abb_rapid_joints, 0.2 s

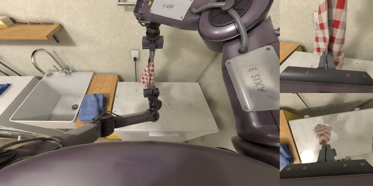R joints 117 -6 -136 46 -74 46 143, 644 -77 1280, 8 -8 -99, -7 -99 8, 3. L joints 35 -7 -89 55 68 -48 32, 599 -69 1052, 95 14 -28, 13 -99 -6, 2. Torso joints 945. Base. Head 0 56. Camera 129 -1 1643, 55 0 -83, 0 -100 0
T_ROB_R: MoveAbsJ [117.3,-6.5,-135.6,46.3,-74.5,45.7,142.6], vmax, fine, tool0;
T_ROB_R: g_MoveTo 2.5;
T_ROB_L: MoveAbsJ [35.4,-7.2,-89.2,54.7,68.3,-47.9,32.3], vmax, fine, tool0;
T_ROB_L: g_MoveTo 2.0;
Set_torso [944.6];
Set_base [0.0,0.0,0.0];
Set_head [0.0,56.0];

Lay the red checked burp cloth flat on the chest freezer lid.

T_ROB_R: MoveAbsJ [118.9,-4.2,-134.3,51.4,-72.5,43.0,138.7], vmax, fine, tool0;
T_ROB_R: g_MoveTo 3.4;
T_ROB_L: MoveAbsJ [36.3,-4.5,-90.0,58.9,69.4,-50.6,26.3], vmax, fine, tool0;
T_ROB_L: g_MoveTo 3.0;
